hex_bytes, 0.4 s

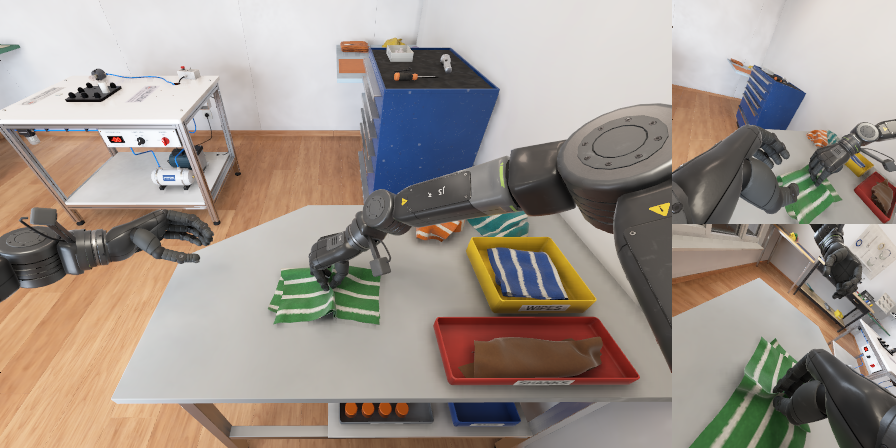R -16 531 383, -2 100 0, -100 -2 4, 0, tips 15 37 124, 22 51 126, 4 49 127, -13 47 121, -27 49 110. L -247 394 367, 90 42 -11, -17 10 -98, 36, tips 15 -22 124, 21 -73 125, 4 -73 125, -12 -73 122, -27 -75 109. Base. Head 0 40. Camera 576, 0 68 73, 100 0 0

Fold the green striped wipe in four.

8087FF7E8800800800FFF800800800800800800800800800800800800800800800800800800800800800A09800800800800800800800800800800800800800800800800800800800800
